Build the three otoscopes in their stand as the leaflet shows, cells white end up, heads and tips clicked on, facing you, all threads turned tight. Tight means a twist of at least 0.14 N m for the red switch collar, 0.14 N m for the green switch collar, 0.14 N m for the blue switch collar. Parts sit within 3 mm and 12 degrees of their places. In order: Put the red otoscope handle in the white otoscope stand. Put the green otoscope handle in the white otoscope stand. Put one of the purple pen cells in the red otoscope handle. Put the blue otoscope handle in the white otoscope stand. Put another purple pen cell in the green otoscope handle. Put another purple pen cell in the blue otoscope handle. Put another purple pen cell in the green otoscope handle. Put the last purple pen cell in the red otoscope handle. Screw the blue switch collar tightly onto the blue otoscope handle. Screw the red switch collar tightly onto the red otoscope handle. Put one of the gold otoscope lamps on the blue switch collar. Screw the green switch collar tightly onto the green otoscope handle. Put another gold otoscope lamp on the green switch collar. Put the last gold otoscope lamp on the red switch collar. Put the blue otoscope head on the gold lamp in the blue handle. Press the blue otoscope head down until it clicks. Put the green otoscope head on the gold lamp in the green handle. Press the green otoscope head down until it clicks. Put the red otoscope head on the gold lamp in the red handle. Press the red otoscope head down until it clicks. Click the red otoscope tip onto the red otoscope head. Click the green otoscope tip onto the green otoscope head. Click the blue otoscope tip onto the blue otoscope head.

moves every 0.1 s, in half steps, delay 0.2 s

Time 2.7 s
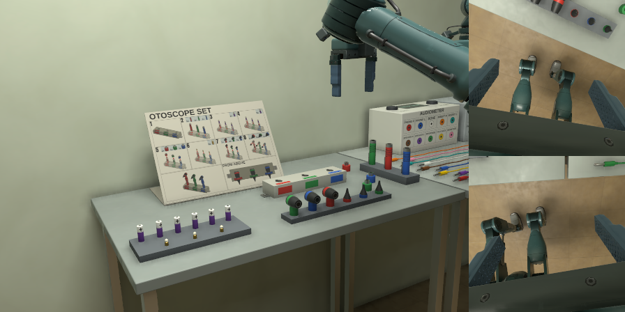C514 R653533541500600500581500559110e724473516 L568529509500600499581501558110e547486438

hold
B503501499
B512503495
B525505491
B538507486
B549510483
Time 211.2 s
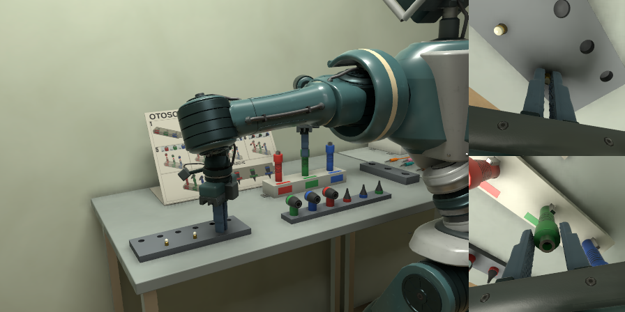C514 R549583579500600500520500598031e624527577 L484606491500600500544500590008e484528419

R500500500500524500500
R500500500499566502493
R500500500499596502500e500512500
R500500500500606500504
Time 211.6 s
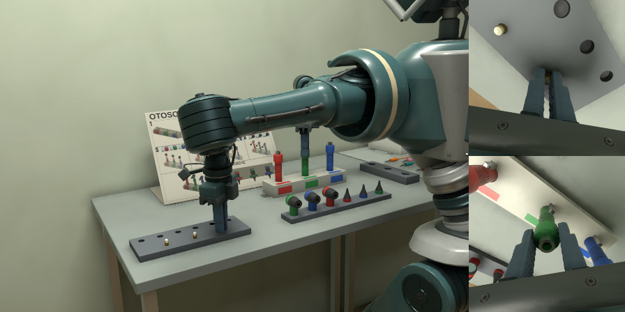C514 R549583579500600500532500595028e624527577 L484606491500600500544500590008e484528419

R500500500500608500500
R500500500500610500500
R500500500500610500500
R500500500502610501500
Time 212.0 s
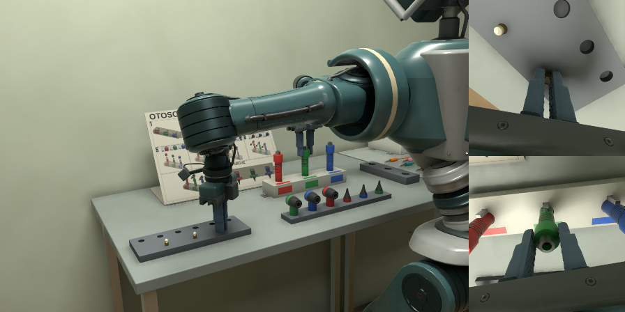C514 R549583579500600500584500555028e624529577 L484606491500600500544500590008e484527419

R500500500502610501500
R502500501500610500500
R500500503500610500500
R502500501500610500500
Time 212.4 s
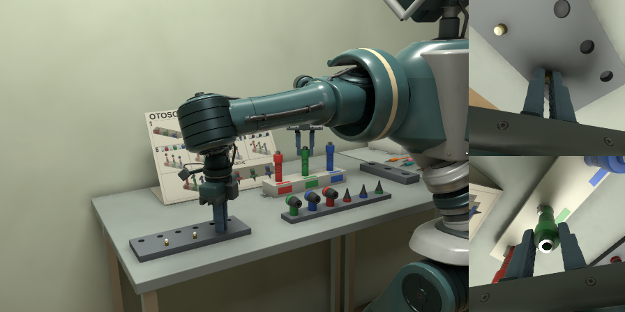C514 R549583579500600500598500478028e624530577 L484606491500600500544500590008e484527419

R502500501500610500500
R500500500501610498500
R500500500501610498500
R500500500501610498500
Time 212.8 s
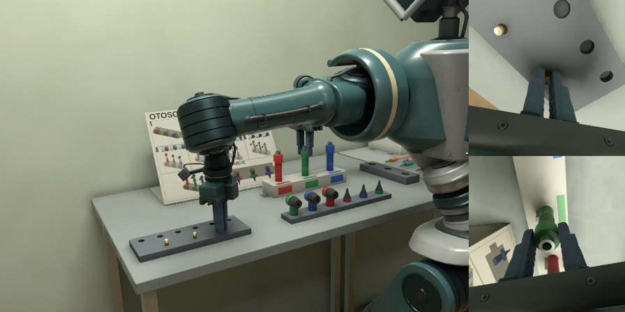C514 R549583579499600499553500415028e624530577 L484606491500600500544500590008e484527419

R502500501500608500500
R502500501500610500500
R500500500500610500500
R500500500501610498500
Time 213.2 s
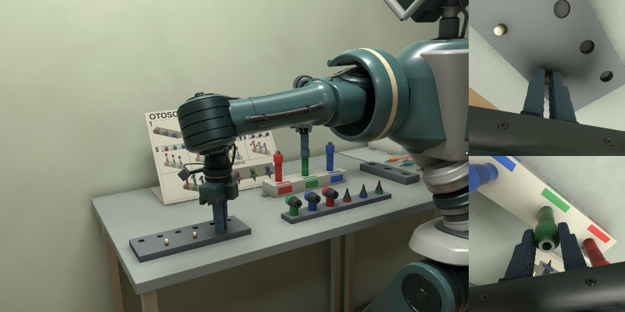C514 R549583579499600500477499403028e624531577 L484606491500600500544500590008e484527419

R501500498501608498500
R501500498500608500500
R501500498500610500500
R500500500500610500500
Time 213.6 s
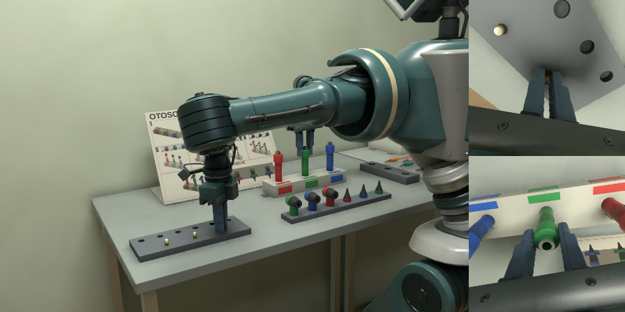C514 R549583579499600500410499457028e624532577 L484606491500600500544500590008e484527419

R500500500498610499500
R500500500498612499500
R500500500498612499500
R500500500500612500500
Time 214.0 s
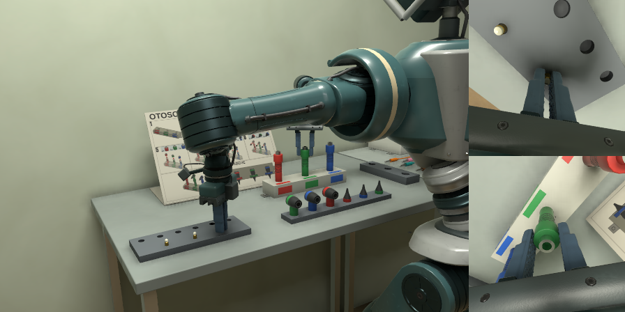C514 R549583579499600500406499534029e624534577 L484606491500600500544500590008e484527419

R500500500500588500500
R500500500500546500500
hold
hold
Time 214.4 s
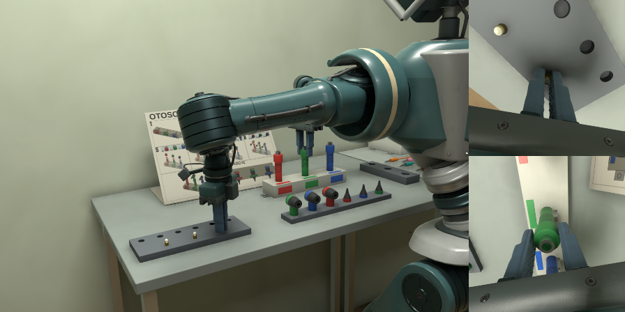C514 R549583579499600500447500585028e623535576 L484606491500600500544500590008e484527419

R500500500500524500500
R500500500500542500500
R500500500500532500500
hold
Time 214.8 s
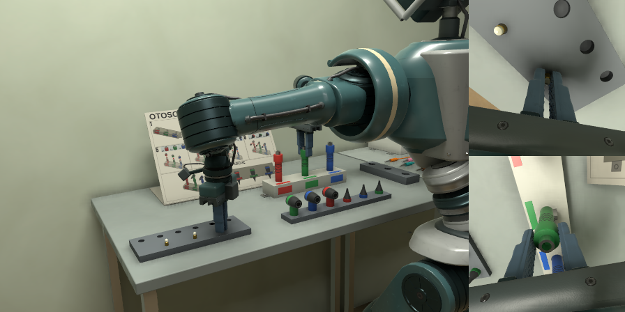C514 R549583579499600500458500591028e623535576 L484606491500600500544500590008e484527419

hold
R500500500500502500518
hold
hold
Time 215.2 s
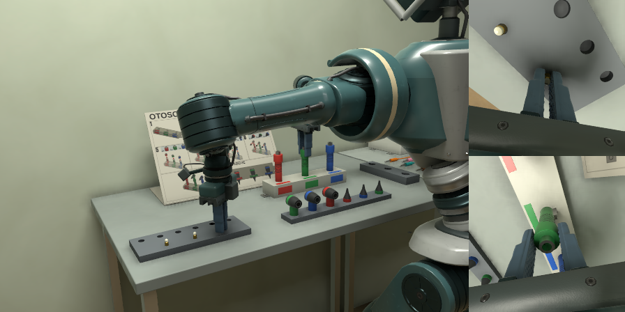C514 R549583579499600500466500594028e623536576 L484606491500600500544500590008e484527419

hold
hold
hold
R500498500500456500500
R500498500500410500500
